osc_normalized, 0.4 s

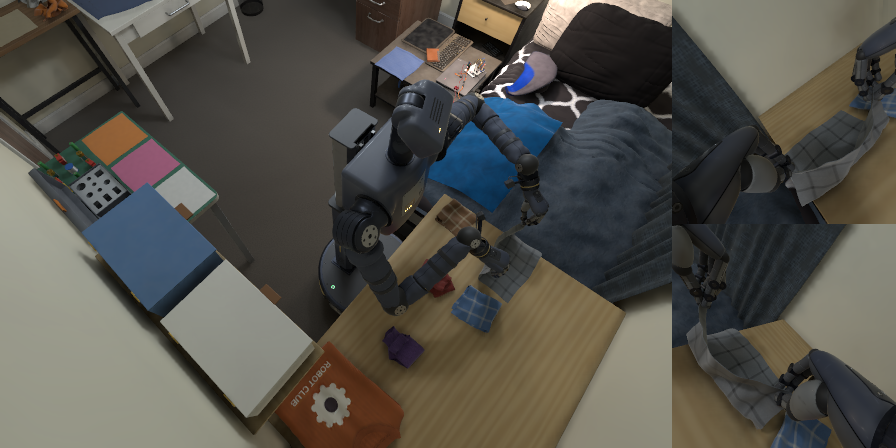R 451 87 101, 15 9 -99, 94 28 17, 0, tips 16 44 123, 21 57 126, 4 55 125, -13 50 122, -27 52 110. L 461 302 105, 9 -24 -97, -94 29 -16, 0, tips 14 -46 124, 22 -51 126, 5 -49 125, -12 -47 122, -27 -49 110. Base. Camera 301 -566 1310, -29 33 -90, 79 62 -3

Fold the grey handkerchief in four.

[0.189, -0.013, -0.022, 0.000, 0.204, -0.019, 1.00, 0.000, 0.000, 0.000, 0.000, 0.000, 0.000, 0.000, 0.000, 0.000, 0.000, 0.000, 0.000, 0.000, 0.000, 0.000, 0.205, -0.007, -0.031, 0.048, 0.190, 0.023, 1.00, 0.000, 0.000, 0.000, 0.000, 0.000, 0.000, 0.000, 0.000, 0.000, 0.000, 0.000, 0.000, 0.000, 0.000, 0.000, 0.000, 0.000, 0.000]
